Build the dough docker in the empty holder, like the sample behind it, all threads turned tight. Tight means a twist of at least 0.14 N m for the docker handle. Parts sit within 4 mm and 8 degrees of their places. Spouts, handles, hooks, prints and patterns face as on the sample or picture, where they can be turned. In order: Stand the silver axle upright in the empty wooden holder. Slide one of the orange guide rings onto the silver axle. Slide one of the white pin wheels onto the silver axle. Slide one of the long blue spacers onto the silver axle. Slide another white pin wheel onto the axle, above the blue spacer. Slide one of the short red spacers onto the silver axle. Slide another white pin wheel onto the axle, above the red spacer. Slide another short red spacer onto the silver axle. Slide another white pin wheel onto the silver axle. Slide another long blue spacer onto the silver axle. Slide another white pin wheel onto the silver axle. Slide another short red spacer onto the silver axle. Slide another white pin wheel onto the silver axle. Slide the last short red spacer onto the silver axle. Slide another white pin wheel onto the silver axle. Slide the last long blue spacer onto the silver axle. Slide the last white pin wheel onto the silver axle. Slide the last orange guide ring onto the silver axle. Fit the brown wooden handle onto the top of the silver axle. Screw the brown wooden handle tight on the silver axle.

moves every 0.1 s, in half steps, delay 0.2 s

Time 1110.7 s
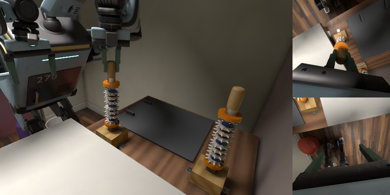C526 R405552385500600499443499418110e367512320 L472539380500600500596500527028e482509453

hold
L500500500500498500500
L500500500500464500500
L500500500500422500500
L500500500500398500500e496484506
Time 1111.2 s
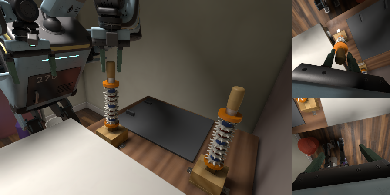C526 R405552385500600499443499418110e367512320 L472539380500600500596500528038e481509453

L500500500500394500500
L500500500500392500500
L500500500501392502500
L500500500501392502500
L500500500500392500500e493482505
